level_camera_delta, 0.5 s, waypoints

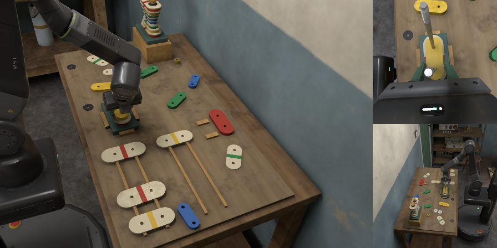R -189 756 907, -21 86 47, 92 0 40, 46. Camera 823, 3 67 74, 100 -4 0

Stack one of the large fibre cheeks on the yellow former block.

R504480488500494500512
